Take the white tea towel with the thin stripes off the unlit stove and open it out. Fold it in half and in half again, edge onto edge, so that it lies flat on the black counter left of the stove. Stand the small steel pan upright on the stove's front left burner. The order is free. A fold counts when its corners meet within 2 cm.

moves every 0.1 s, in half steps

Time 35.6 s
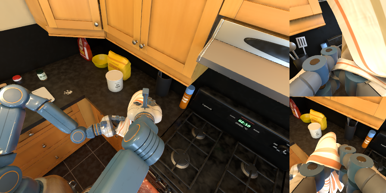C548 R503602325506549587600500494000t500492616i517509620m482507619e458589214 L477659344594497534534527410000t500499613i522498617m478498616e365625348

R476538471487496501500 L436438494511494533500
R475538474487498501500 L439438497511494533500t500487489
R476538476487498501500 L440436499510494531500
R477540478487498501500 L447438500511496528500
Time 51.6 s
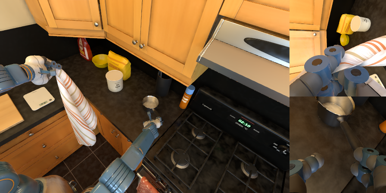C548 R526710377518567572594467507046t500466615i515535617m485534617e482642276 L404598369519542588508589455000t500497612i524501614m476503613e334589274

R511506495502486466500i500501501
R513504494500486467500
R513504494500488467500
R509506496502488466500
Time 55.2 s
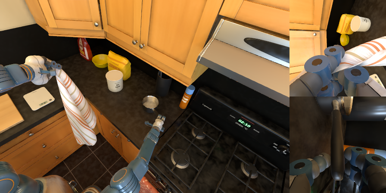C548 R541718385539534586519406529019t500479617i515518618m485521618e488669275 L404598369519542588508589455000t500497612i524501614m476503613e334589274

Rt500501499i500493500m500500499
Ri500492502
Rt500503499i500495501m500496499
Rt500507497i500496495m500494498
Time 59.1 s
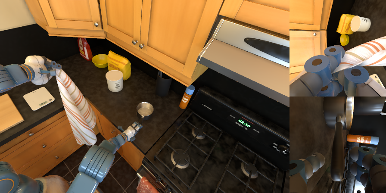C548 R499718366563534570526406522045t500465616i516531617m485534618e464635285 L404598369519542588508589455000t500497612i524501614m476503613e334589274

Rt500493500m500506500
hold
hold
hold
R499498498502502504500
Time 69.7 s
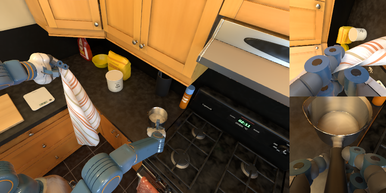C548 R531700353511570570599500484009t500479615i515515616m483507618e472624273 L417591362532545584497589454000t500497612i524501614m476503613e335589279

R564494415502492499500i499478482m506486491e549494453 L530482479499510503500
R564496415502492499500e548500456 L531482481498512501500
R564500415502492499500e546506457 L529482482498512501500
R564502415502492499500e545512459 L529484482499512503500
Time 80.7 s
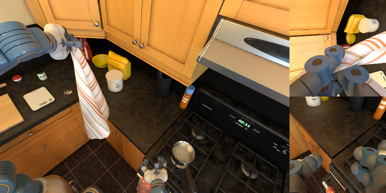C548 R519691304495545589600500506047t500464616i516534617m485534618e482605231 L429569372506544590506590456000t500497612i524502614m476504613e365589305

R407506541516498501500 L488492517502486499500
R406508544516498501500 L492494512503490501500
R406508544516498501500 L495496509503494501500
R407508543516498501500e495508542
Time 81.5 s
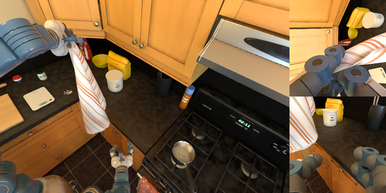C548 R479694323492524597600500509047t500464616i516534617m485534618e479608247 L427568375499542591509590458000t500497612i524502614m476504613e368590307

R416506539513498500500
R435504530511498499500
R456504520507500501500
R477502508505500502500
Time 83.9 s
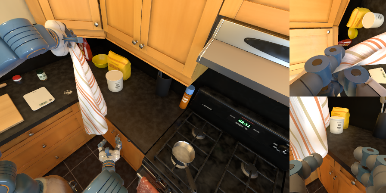C548 R462696331490514599600500510047t500464616i516534617m485534618e477614259 L427568375499542591509590458000t500497612i524502614m476504613e368590307

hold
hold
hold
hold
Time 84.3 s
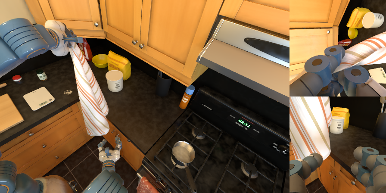C548 R462696331490514599600500510047t500464616i516534617m485534618e477614259 L427568375499542591509590458000t500497612i524502614m476504613e368590307

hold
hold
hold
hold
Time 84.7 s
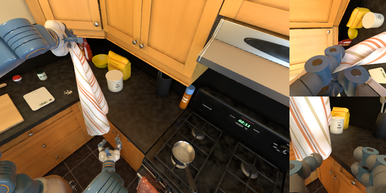C548 R462696331490514599600500510047t500464616i516534617m485534618e477614259 L427568375499542591509590458000t500497612i524502614m476504613e368590307

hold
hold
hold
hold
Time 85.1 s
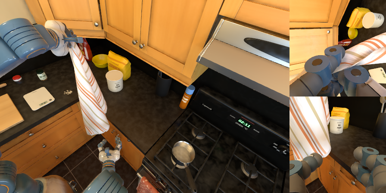C548 R462696331490514599600500510047t500464616i516534617m485534618e477614259 L427568375499542591509590458000t500497612i524502614m476504613e368590307

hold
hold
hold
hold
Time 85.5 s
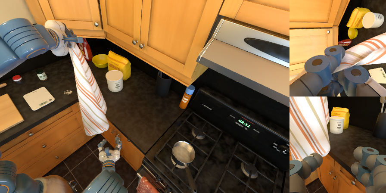C548 R462696331490514599600500510047t500464616i516534617m485534618e477614259 L427568375499542591509590458000t500497612i524502614m476504613e368590307

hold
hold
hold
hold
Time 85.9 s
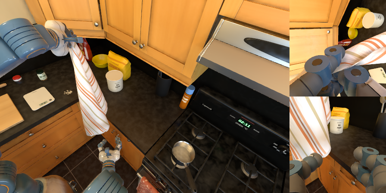C548 R462696331490514599600500510047t500464616i516534617m485534618e477614259 L427568375499542591509590458000t500497612i524502614m476504613e368590307

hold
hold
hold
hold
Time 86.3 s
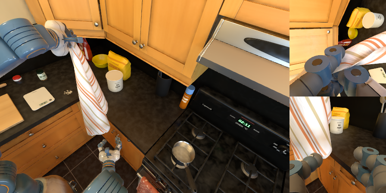C548 R462696331490514599600500510047t500464616i516534617m485534618e477614259 L427568375499542591509590458000t500497612i524502614m476504613e368590307

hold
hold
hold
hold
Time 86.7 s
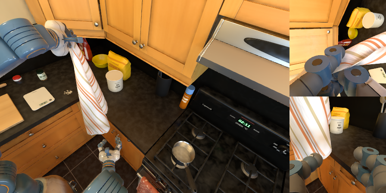C548 R462696331490514599600500510047t500464616i516534617m485534618e477614259 L427568375499542591509590458000t500497612i524502614m476504613e368590307

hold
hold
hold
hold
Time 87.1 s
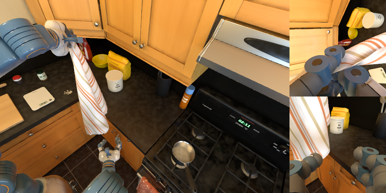C548 R462696331490514599600500510047t500464616i516534617m485534618e477614259 L427568375499542591509590458000t500497612i524502614m476504613e368590307

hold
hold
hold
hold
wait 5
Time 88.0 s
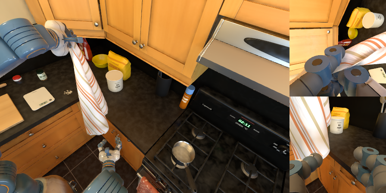C548 R462696331490514599600500510047t500464616i516534617m485534618e477614259 L427568375499542591509590458000t500497612i524502614m476504613e368590307

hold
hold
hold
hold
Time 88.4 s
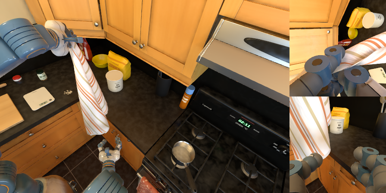C548 R462696331490514599600500510047t500464616i516534617m485534618e477614259 L427568375499542591509590458000t500497612i524502614m476504613e368590307

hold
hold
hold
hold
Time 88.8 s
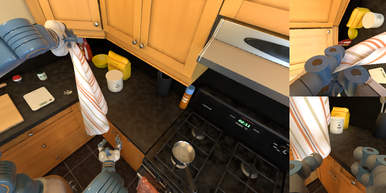C548 R462696331490514599600500510047t500464616i516534617m485534618e477614259 L427568375499542591509590458000t500497612i524502614m476504613e368590307

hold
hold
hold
R484516508498496496500
R464536517498490492500
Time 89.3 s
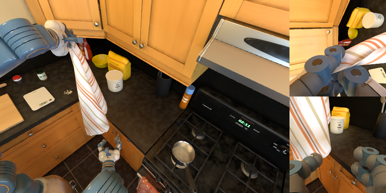C548 R460697331489514598599499511047t500464616i516534617m485534618e477615260 L427568375499542591509590458000t500497612i524502614m476504613e368590307

R446552522499484487500
R435564526498480486500
R429570528498480486500
R427572529498480486500
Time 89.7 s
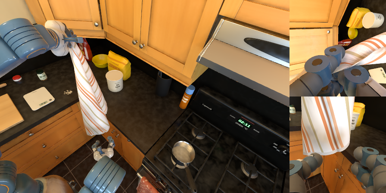C548 R449709336479517596597491523047t500464616i516534617m485534618e474626274 L427568375499542591509590458000t500497612i524502614m476504613e368590307

R427572529495480485500
R427570529495480485500
R431568527498480486500
R437562525499482487500
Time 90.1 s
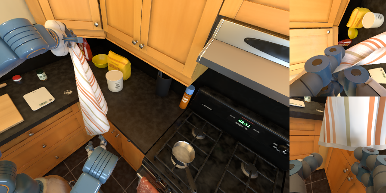C548 R431727344465523591590479539047t500464616i516534617m485534618e465639286 L427568375499542591509590458000t500497612i524502614m476504613e368590307

R451548518498486490500
R467530511498490492500
R485514505
hold
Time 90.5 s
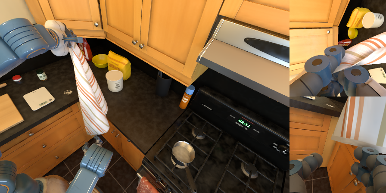C548 R423734347460526588585475546047t500464616i516534617m485534618e460645291 L427568375499542591509590458000t500497612i524502614m476504613e368590307

hold
hold
hold
hold
hold
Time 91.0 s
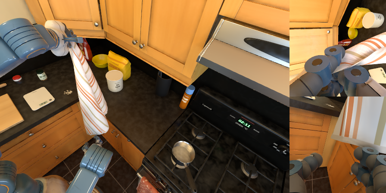C548 R423734347460526588585475546047t500464616i516534617m485534618e460645291 L427568375499542591509590458000t500497612i524502614m476504613e368590307

R492504506501506506500
R483510515501510513500
R475514522504516518500
R471516527506520522500
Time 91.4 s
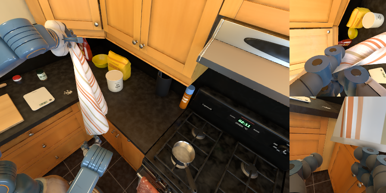C548 R420736350464521591590482539047t500464616i516534617m485534618e459650293 L427568375499542591509590458000t500497612i524502614m476504613e368590307

R469516528506520523500
R470514529506520523500
R475510527505518520500
R481506526503514516500
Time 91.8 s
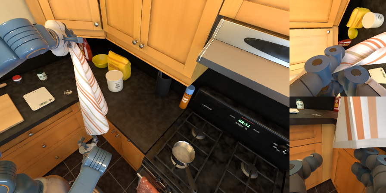C548 R414739357476512596597496525047t500464616i516534617m485534618e456662295 L427568375499542591509590458000t500497612i524502614m476504613e368590307

R485502529
R485498534
R486494537500500500500
R489492538
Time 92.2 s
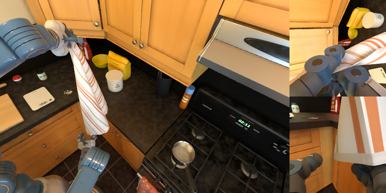C548 R411739364478510597598500522047t500464616i516534617m485534618e453664296 L427568375499542591509590458000t500497612i524502614m476504613e368590307

R492490535
R494492529
R495494518
R498498505
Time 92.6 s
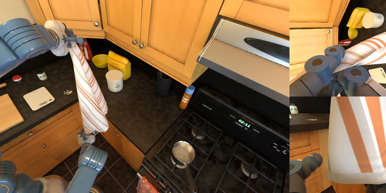C548 R409738370478510597598500522047t500464616i516534617m485534618e451664297 L427568375499542591509590458000t500497612i524502614m476504613e368590307

hold
hold
hold
hold
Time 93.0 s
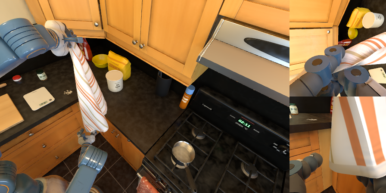C548 R409738371478510597598500522047t500464616i516534617m485534618e451664297 L427568375499542591509590458000t500497612i524502614m476504613e368590307

hold
Rt500502500i499498500m500497500
Rt500505500i499496500m500495500
Ri500496500m500495500
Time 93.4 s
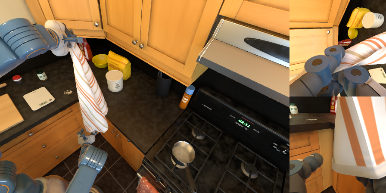C548 R409738371478510597598500522044t500466616i515533617m485532618e451664297 L427568375499542591509590458000t500497612i524502614m476504613e368590307

Rt500505500i500496500m500494500
Rt500505500i500496500m500494500
Rt500505500i500496500m500494500
Rt500505500i500496500m500494499
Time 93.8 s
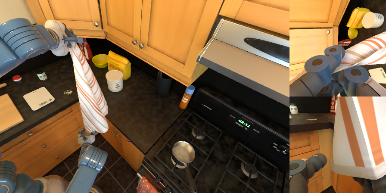C548 R409738371478510597598500522033t500472616i515528617m485526618e451664297 L427568375499542591509590458000t500497612i524502614m476504613e368590307

Rt500505500i500496500m500494499
Rt500505500i500496500m500495500
Rt500505500i500496500m500495500
Rt500505500i500496500m500495500
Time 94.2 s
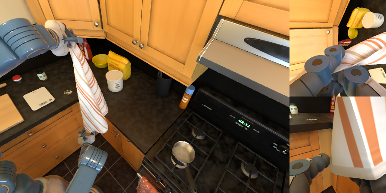C548 R409738371478510597598500522023t500477616i515524617m485521617e451664297 L427568375499542591509590458000t500497612i524502614m476504613e368590307

Rt500505500i500495500m500495500
Rt500505500i500495500m500495500
Rt500505500i500495500m500495500
Rt500505500i500495500m500493503
